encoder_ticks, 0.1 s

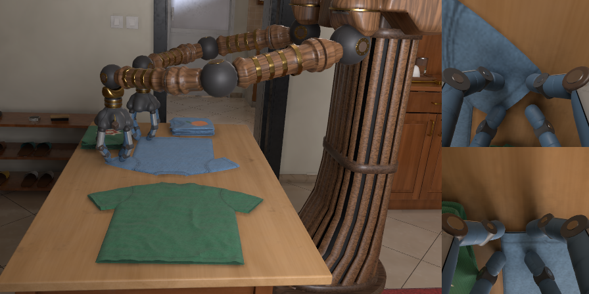R joints 34 77 -94 86 77 -86 -78, 747 -147 19, -1 0 -100, -66 75 1, 43, tips 0 -32 179, 32 0 179, 0 31 178, -31 0 179. L joints 20 77 -89 62 78 -84 -84, 837 98 19, 0 0 -100, 59 81 0, 44, tips 0 32 179, 32 0 179, 0 -32 179, -32 0 179. Torso joints 249. Base. Camera 662 1616 584, -13 -94 -33, -99 11 5
2431,2921,983,3022,2925,1075,1156,43,0,-32,179,32,0,179,0,31,178,-31,0,179,2276,2926,1030,2756,2941,1092,1097,44,0,32,179,32,0,179,0,-32,179,-32,0,179,249,0,0,2048

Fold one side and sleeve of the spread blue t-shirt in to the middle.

2429,2920,981,3019,2923,1074,1155,48,0,-32,179,32,0,179,0,35,180,-35,0,180,2276,2924,1030,2754,2941,1094,1095,47,0,34,179,33,0,179,0,-33,179,-33,0,179,248,0,0,2048
